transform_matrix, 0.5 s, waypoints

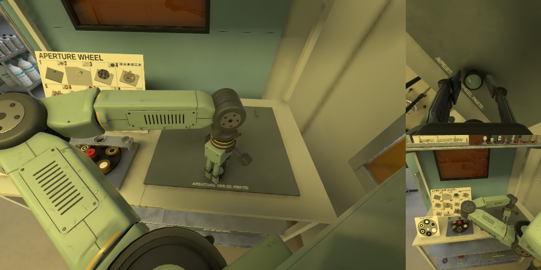R 443 -215 843, 0 0 -100, 35 -94 0, 52. Base. Camera 226 -38 1309, 59 -32 -74, -48 -88 0
matrix: 0.938 0.346 0.003 0.443 0.346 -0.938 -0.003 -0.215 0.001 0.004 -1.000 0.843; gripper: 0.052
base: 0.000 0.000 0.000

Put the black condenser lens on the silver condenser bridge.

matrix: 0.939 0.345 0.003 0.443 0.345 -0.939 -0.005 -0.215 0.001 0.005 -1.000 0.841; gripper: 0.029
